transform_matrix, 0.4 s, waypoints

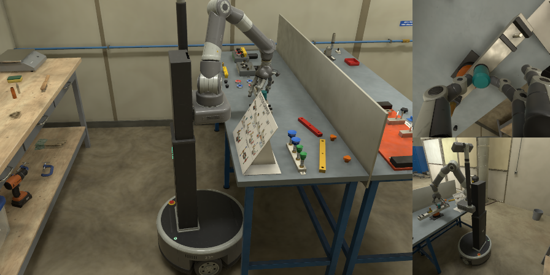R 437 237 168, 0 1 -100, -84 -54 0, 35, tips 0 -30 175, 30 94 177, 0 28 177, -30 94 176. Base. Camera -217 -1758 1078, 12 85 -51, 99 -15 -1
matrix: 0.540 -0.841 -0.003 0.437 -0.841 -0.540 0.006 0.237 -0.006 -0.001 -1.000 0.168; gripper: 0.035; thumb: 0.000 -0.030 0.175; index: 0.030 0.094 0.177; middle: 0.000 0.028 0.177; ring: -0.030 0.094 0.176
base: 0.000 0.000 0.000

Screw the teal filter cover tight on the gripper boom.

matrix: 0.750 -0.661 0.000 0.437 -0.661 -0.750 0.005 0.236 -0.004 -0.004 -1.000 0.169; gripper: 0.045; thumb: 0.000 -0.037 0.176; index: 0.030 0.101 0.173; middle: 0.000 0.035 0.178; ring: -0.030 0.101 0.173
